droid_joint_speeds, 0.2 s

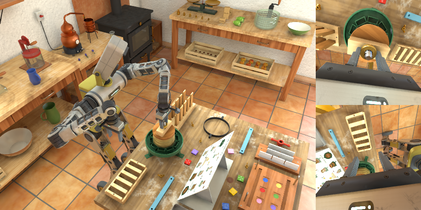R joints 126 66 -93 113 -63 112 141, 340 -292 352, 0 0 -100, -100 0 0, 58. L joints 113 10 -107 79 115 -83 63, 468 6 241, 0 0 -100, 0 -100 0, 44. Torso joints 409. Base. Camera 1005 -924 1358, -39 63 -67, 86 50 -3

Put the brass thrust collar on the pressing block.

[0.00, 0.00, 0.00, 0.00, 0.00, 0.00, 0.00, 0.47, 0.01, 0.00, 0.01, -0.01, 0.01, -0.01, 0.00, 0.50, 0.000, 0.000, 0.000, 0.00]
